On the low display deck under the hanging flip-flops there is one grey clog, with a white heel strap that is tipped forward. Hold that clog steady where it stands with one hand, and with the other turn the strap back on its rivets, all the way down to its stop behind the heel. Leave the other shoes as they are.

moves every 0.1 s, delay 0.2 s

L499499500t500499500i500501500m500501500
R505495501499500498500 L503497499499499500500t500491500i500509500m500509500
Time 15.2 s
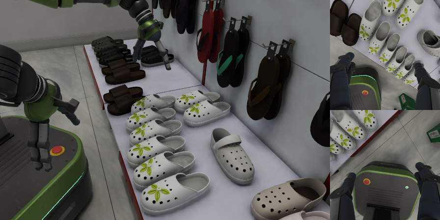C534 R439599363507600505480506402126t500425646i512574647m488574647e349521332 L489595468505600502581497441126t500575645i512426647m488426647e399521433

R514487504498500496500 L508493497497497501500t500488500i500512500m500512500
R526477507497500492500 L516488495495495501500t500489500i500511500m500511500
R537468510496500489500 L522483493493493502500t500498500i500500499m500500499
R546461512495499486500 L529478491491492502500t500492501i500506501m500506501
R551456514494499485500 L533474489490490503500t500497500i500504500m500504500
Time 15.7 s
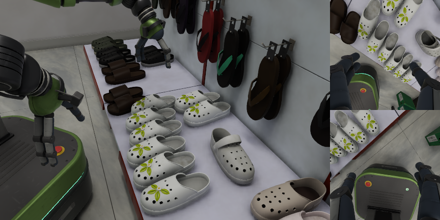C534 R446594364514599502481505402126t500425646i512574647m488574647e352521332 L492593467504600498583495445108t500563646i512438647m488438647e402521435

R554454515494499484500 L536471488489489503500t500493501i500506501m500506501
R554453515494500483500 L537470486488489503500t500485501i500512501m500512501
R555453515494499483500 L538469485488489503500t500498500i500502500m500502500
R554453515493499483500 L538468485488489503500t500492500i500507500m500507500
R555453515493499483500 L537467484489489503500t500508498i500495499m500495499
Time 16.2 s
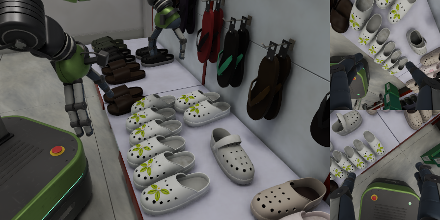C534 R469575370536593494482500402126t500425646i512574647m488574647e361521334 L508581461501598482591492459088t500552647i512447648m488447648e412521440

R555453515493500483500 L537467484489489503500i500495499m500495499
R555453515494500483500 L536467483489489503500
R555453514494499483500 L535466483489489503500
R555453515494499483500 L535466483489490503500
R555454514494499483500 L534466483489490502500
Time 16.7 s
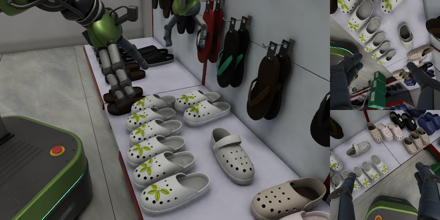C534 R489559375554583486482495402126t500425646i512574647m488574647e374520339 L520570455500595470596491473099t500558645i512443647m488443647e424518444

R555453514494500483500 L534466483490490502500
R554454514493499484500 L533466483490490502500
R553454514493499484500 L530468484491491503500
R550457514494499485500 L527470485491492502500
R545461512495499486500 L522474487493493502500
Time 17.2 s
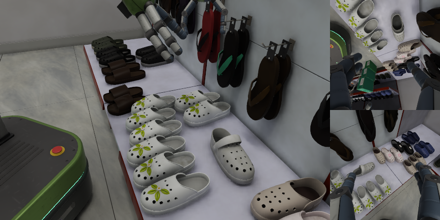C534 R513540381572567480482490402126t500425646i512574647m488574647e389515345 L535556448502590456599493488099t500559645i512442647m488442647e434515446

R537468510496500488500 L517479489494494501500
R526477507497500491500 L512485492496496501500
R514486504
hold
L500497499
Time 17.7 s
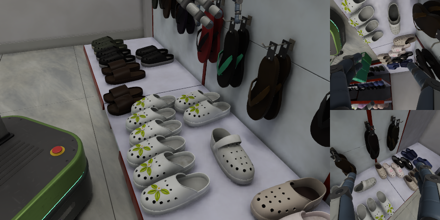C534 R526530384579556477481488403126t500425646i512574647m488574647e398511349 L541550444503587450600494495099t500559645i512442647m488442647e440512447

hold
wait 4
R498499499 L498498499
hold
hold
hold
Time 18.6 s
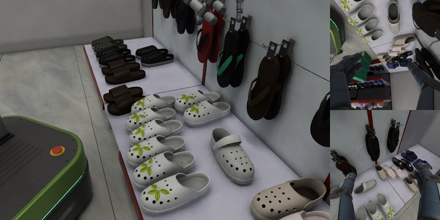C534 R526529385580556477481488403126t500425646i512574647m488574647e398510349 L541549444503587450600494495099t500559645i512442647m488442647e440512447

hold
L499500500
R499502499e501503500 L499502500e501503500
R499506499e501507500 L499506500e501507500
R499511499e501512500 L499510500e501512500
R499515500e501516500 L499515500e501516500
R499519500e501520500 L499519500e501520500
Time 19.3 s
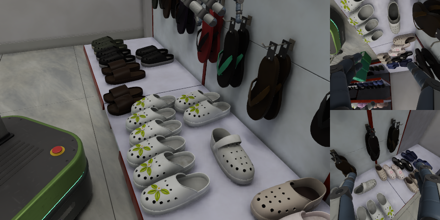C534 R526531384580556477481488403126t500425646i512574647m488574647e398512349 L541551444503587450600494495099t500559645i512442647m488442647e440514447

R499524500e501524500 L499524500e501524500
R499528500e501527500 L499528499e501527500
R499532500e500529500 L499532499e501529500
R499533500e500529500 L499533499e501529500
R499532500e500529500 L499532500e501529500
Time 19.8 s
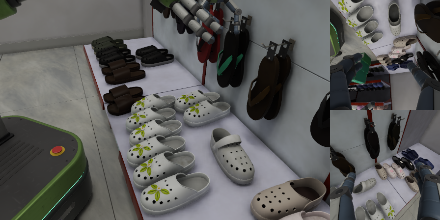C534 R526540384580556477481488403126t500425646i512574647m488574647e398521349 L541561444503587450600494495099t500559645i512442647m488442647e440523447

R499530500e501529500 L500529500e501529500
R499530499e501529500 L500529500e501529500
R499528499e501529500 L500527500e501529500
R499528499e501529500 L499527500e501529500
R499528500e501529500 L499528500e501529500
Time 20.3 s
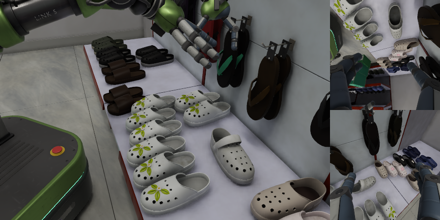C534 R526553384580556477481488403126t500425646i512574647m488574647e398533349 L541573444503587450600494495099t500559645i512442647m488442647e440535447

R499529500e501529500 L499529500e500529500
R499528500e501529500 L499528499e501529500
R499527500e501529500 L499527499e501529500
R499528500e501529500 L499528499e501529500
R499528499e501529500 L499528500e501529500
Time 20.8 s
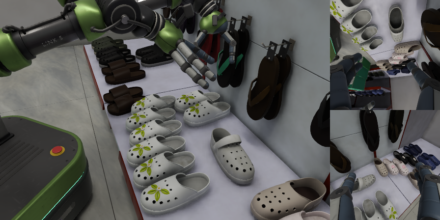C534 R526565385580556477481488403126t500425646i512574647m488574647e398544349 L541586444503587450600494495099t500559645i512442647m488442647e440546447

R499528499e501529500 L499527500e501529500
R499529499e501529500 L499528500e501529500
R499528500e501529500 L500528500e501529500
R499528500e501529500 L500528500e501529500
R499529500e501529500 L500529500e501529500
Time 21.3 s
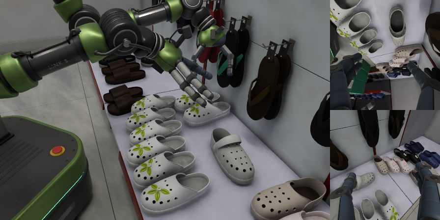C534 R526576384580556477481488403126t500425646i512574647m488574647e398556349 L541596444503587450600494495099t500559645i512442647m488442647e440557447

R499528500e501529500 L499528500e501529500
R499528500e501529500 L499528499e500529500
R499529500e501529500 L499528499e500529500
R499528500e501529500 L499528499e500529500
R500527500e501529500 L499527500e501529500
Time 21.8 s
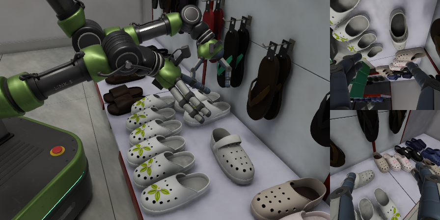C534 R526587384580556477481488403126t500425646i512574647m488574647e398567349 L541607444503587450600494495099t500559645i512442647m488442647e440569447

R500527499e501529500 L499528500e501529500
R500528499e501529500 L500528500e501529500
R499529499e501529500 L500529500e501529500
R499529500e501529500 L500528500e501529500
R499528500e501529500 L499528500e501529500
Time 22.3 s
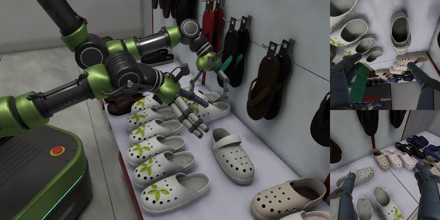C534 R526599384580556477481488403126t500425646i512574647m488574647e398578349 L541620444503587450600494495099t500559645i512442647m488442647e440580447

R499529500e501529500 L499528500e500529500
R499527500e501529500 L499527500e500529500
R499529500e501529500 L499528500e500529500
R499528500e501529500 L500527500e501529500
R500529500e501529500 L500528500e501529500
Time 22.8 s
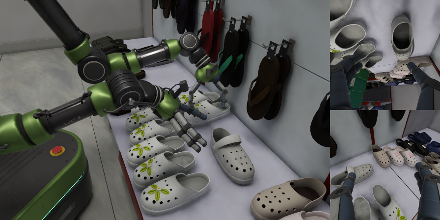C534 R526610384580556477481488403126t500425646i512574647m488574647e398590349 L541630444503587450600494495099t500559645i512442647m488442647e440591447

R500528500e501529500 L500528499e501529500
R500527500e501529500 L499528499e500529500
R499525499e501529500 L499526499e500529500
R499522499e501528500 L499522500e501529500
R499518500e501524500 L500518500e501524501
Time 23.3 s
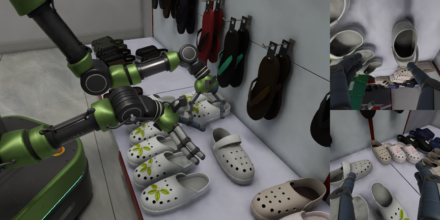C534 R526621385580556477481488403126t500425646i512574647m488574647e398601349 L541641444503587450600494495099t500559645i512442647m488442647e440603447

R500514500e501518500 L500513500e501518501
R500509500e501511500 L500509500e501511500
hold
hold
hold
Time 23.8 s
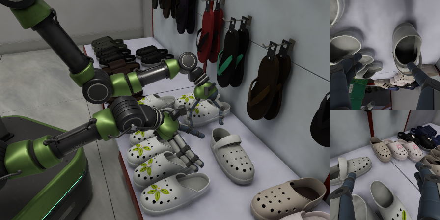C534 R526626384580556477481488403126t500425646i512574647m488574647e398608349 L541647444503587450600494495099t500559645i512442647m488442647e440610447

hold
R503501501500499500500 L508502504
R507503502 L518504508500499500500
R512505503500498501500 L528509512500498500500
R516506504500497501500 L533513514500497500500
R519507505500497501500 L533520512500497500500
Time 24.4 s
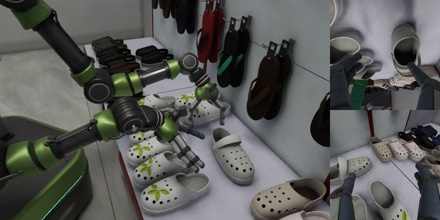C534 R527627385580556478481488403126t500425646i512574647m488574647e400607350 L544648445503587450600494496099t500559645i512442647m488442647e444608448

R520507506499496501500 L530526508500496499500
R521507506 L524533502500496499500
R521507505499496500500 L517537497500496499500
R521507505500496500500 L510535494
R520507505500496501500 L506532493
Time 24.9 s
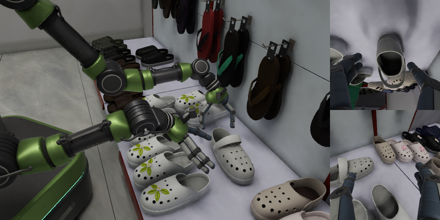C534 R534630387580557480486486402126t500425646i512574647m488574647e407603351 L556657449505586449600494500099t500559645i512442647m488442647e454601451

R519507506500497501500 L503526493
R517506505500497501500 L501521493
R514505504 L500516494
R511503503500498500500 L500513495
hold
